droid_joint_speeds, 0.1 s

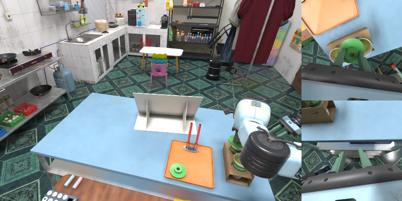R joints 46 33 -51 121 47 -68 0, 412 -37 916, 31 59 -75, 89 -46 0, 40. L joints 114 60 -101 115 93 -84 68, 422 291 1019, 0 -1 -100, 23 -97 1, 36. Torso joints 487. Base. Camera 76 941 1627, 75 -37 -54, -44 -90 0

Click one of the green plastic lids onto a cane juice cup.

[0.01, 0.00, 0.00, 0.00, 0.00, 0.00, 0.00, 0.64, -0.07, -0.37, -0.15, -0.09, -0.09, 0.21, 0.27, 0.74, -0.001, 0.000, 0.000, 0.00]
